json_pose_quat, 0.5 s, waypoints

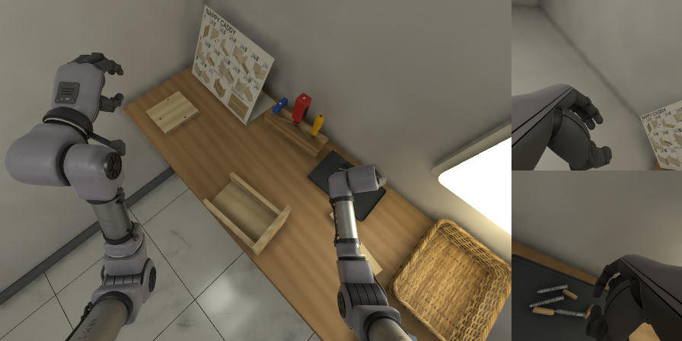R 525 -386 836, 3 0 -100, 49 -87 1, 3, tips 16 33 108, 22 60 109, 5 44 74, -11 40 66, -27 37 59. L 585 300 1245, 73 3 -68, -68 7 -73, 36, tips 15 -22 124, 23 -72 125, 5 -72 126, -13 -72 122, -33 -73 110. Base. Head 0 66. Camera 220 0 1608, 41 0 -91, 0 -100 0
{"right": {"position": [0.525, -0.386, 0.836], "rotation": [0.002, 0.967, 0.256, 0.017], "gripper": 0.003, "thumb": [0.016, 0.033, 0.108], "index": [0.022, 0.060, 0.109], "middle": [0.005, 0.044, 0.074], "ring": [-0.011, 0.040, 0.066], "little": [-0.027, 0.037, 0.059]}, "left": {"position": [0.585, 0.300, 1.245], "rotation": [0.303, -0.629, 0.667, -0.261], "gripper": 0.036, "thumb": [0.015, -0.022, 0.124], "index": [0.023, -0.072, 0.125], "middle": [0.005, -0.072, 0.126], "ring": [-0.013, -0.072, 0.122], "little": [-0.033, -0.073, 0.110]}, "base": [0.000, 0.000, 0.000], "head": [0.000, 1.150]}

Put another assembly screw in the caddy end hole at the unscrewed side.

{"right": {"position": [0.521, -0.389, 0.826], "rotation": [0.002, 0.970, 0.244, 0.001], "gripper": 0.006, "thumb": [0.016, 0.031, 0.108], "index": [0.023, 0.062, 0.110], "middle": [0.005, 0.044, 0.075], "little": [-0.027, 0.038, 0.059]}, "left": {"position": [0.582, 0.294, 1.250], "rotation": [0.305, -0.627, 0.667, -0.261], "thumb": [0.015, -0.021, 0.124], "middle": [0.005, -0.072, 0.125]}}
